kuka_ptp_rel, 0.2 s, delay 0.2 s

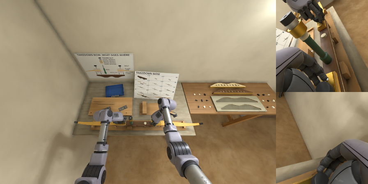R joints 30 -5 53 26 -104 -123, 462 -158 112, 0 0 -100, -61 79 0, 39, tips 15 20 124, 23 74 125, 5 74 125, -11 40 66, -27 38 60. L joints 12 -3 81 32 -83 -76, 464 152 114, 0 1 -100, -26 96 1, 39, tips 15 -19 124, 23 -74 125, 5 -74 125, -11 -40 66, -27 -37 59. Torso joints 719. Base. Head 0 58. Camera 229 0 968, 53 0 -85, 0 -100 0

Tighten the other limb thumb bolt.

R: PTP_REL {A1 0.89, A2 -0.66, A3 -2.04, A4 -2.46, A5 0.15, A6 -3.75}
R: GRIP(26.3)
R: SET_thumb({thumb_x 0.0, thumb_y 1.4, thumb_z 0.0})
R: SET_index({index_x -0.3, index_y -2.6, index_z 0.0})
R: SET_middle({middle_x 0.0, middle_y -2.6, middle_z 0.0})
L: PTP_REL {A1 -0.94, A2 -0.77, A3 0.84, A4 -2.40, A5 1.89, A6 3.68}
L: GRIP(28.0)
L: SET_thumb({thumb_x 0.0, thumb_y -1.8, thumb_z 0.0})
L: SET_index({index_x -0.2, index_y 2.3, index_z 0.0})
L: SET_middle({middle_x 0.0, middle_y 2.7, middle_z 0.0})
